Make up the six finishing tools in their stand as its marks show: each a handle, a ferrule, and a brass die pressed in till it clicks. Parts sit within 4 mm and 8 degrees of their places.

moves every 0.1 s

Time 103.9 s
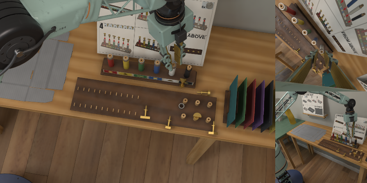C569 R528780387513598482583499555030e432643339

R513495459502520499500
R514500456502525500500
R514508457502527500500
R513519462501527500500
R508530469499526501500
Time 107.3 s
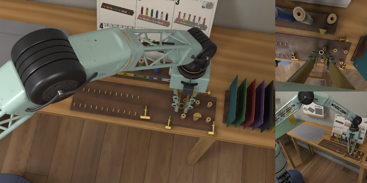C569 R536808355497598479599499484020e452660327

R500487500
R500477500501499500500
R500469501503498500500
R501458505506497500500
R502450511508494501500
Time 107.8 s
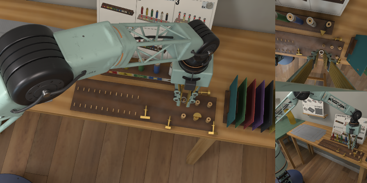C569 R537791357500599485599499488020e447650324

R505452522510491501500
R507462533510490501500
R509480541509490501500
R510495543508491501500
R508505537507493501500
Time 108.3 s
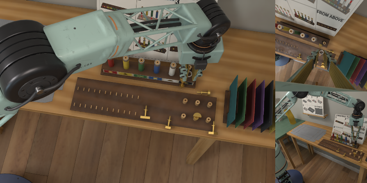C569 R541777374499600499600501505020e445647324

R506507528505495500500
R504507519504497499500
R502508511
hold
R500502501
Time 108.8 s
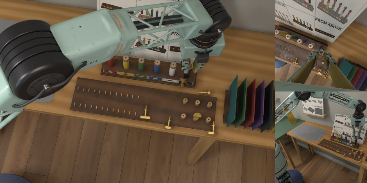C569 R543780383500600503600500510020e447652327

hold
hold
R500500500500499500500
hold
hold
hold
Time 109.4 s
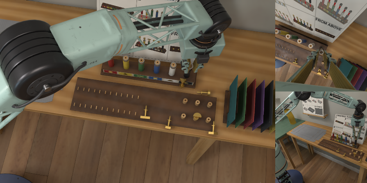C569 R543780382500600504599500510020e447652327

R500502500
R500505501500500499500
R500505502
R500502502499500499500
R500501502497500499500
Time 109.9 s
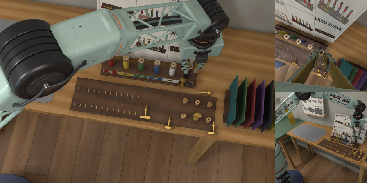C569 R543782383501600503599499510020e447652328

R500501503493500499500
R499502503489500499500
R500503503486500498500
R500504502486500498500
R500504502488500498500
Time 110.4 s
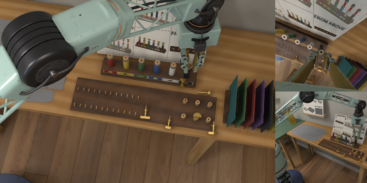C569 R542783384502599484599499511020e446660337

R500505501492500499500
R500505500
hold
hold
hold
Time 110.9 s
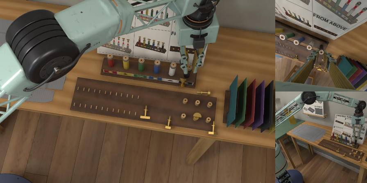C569 R543785385503598479599499511020e447664341

hold
R500500500500500500510
R500500500500500500509
hold
hold
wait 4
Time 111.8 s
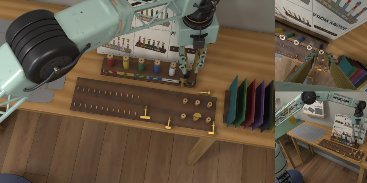C569 R543785385503598479599499511029e447664341

R500494500
R500489499500499500500
R502489489501492501500
R504496477502485502500
R506501469503479503500
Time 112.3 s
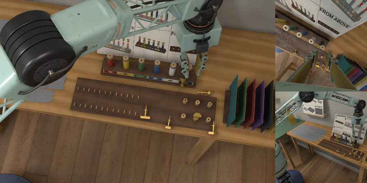C569 R544782378505598481597500526029e446659337

R505503470504474504500
R504505473504472504500
R505505474504472504500
R504506475503472504500
R504506475503471504500
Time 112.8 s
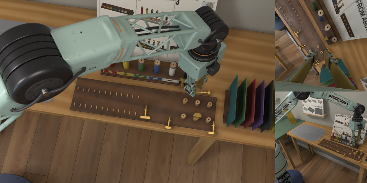C569 R546785364505599490570504572029e447650325

R504506476504471504500
R505507475504472504500
R505508474503475503500
R504508475503477503500
R504509476503481503500
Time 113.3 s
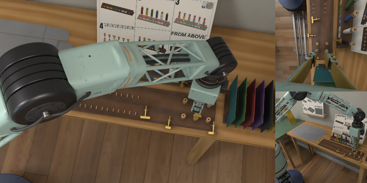C569 R548789350502600498527501596029e450647313

R504510480502486502500
R502510487501492501500
R501508494500497501500
R500506498499499500500
hold
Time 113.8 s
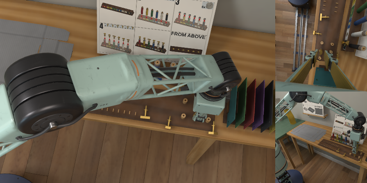C569 R549793345500600500516500599029e453649309

hold
hold
hold
R500503500500500500493
R501508500500499500500
R501512500
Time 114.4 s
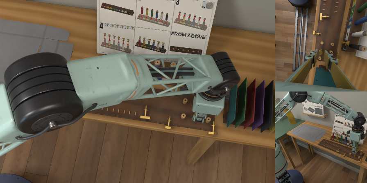C569 R549794345500600500516500599027e454650310

R500513500
R499511500
R500508500
R500504500
hold
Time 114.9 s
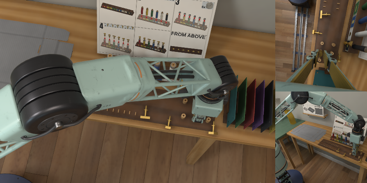C569 R549799345500600500516500599022e455653310

hold
hold
R500500500500500500478
hold
hold
hold
